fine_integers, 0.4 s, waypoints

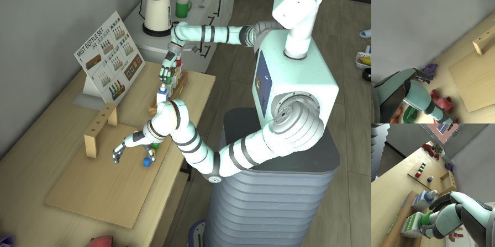R 360 -440 932, 0 -1 -100, 60 80 -1, 37, tips 13 14 104, 20 64 105, 5 65 105. L 454 213 1104, 0 0 -100, -100 0 0, 81, tips 13 10 103, 18 -89 104, 3 -89 105. Base. Camera 390 990 1926, -7 -75 -66, -100 2 7
35996,-43955,93215,10019,29773,-159,3743,1297,1426,10404,1969,6408,10502,540,6451,10501,45430,21345,110399,-22213,22213,52,8060,1277,1030,10332,1780,-8899,10427,346,-8948,10526,0,0,0

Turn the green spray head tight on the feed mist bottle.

36099,-44222,93345,-3114,31284,-38,3728,1313,1369,10410,1971,6417,10504,540,6413,10495,45434,21389,110357,-22217,22217,31,8060,1277,1030,10332,1780,-8900,10427,346,-8948,10526,-27,-3,-1
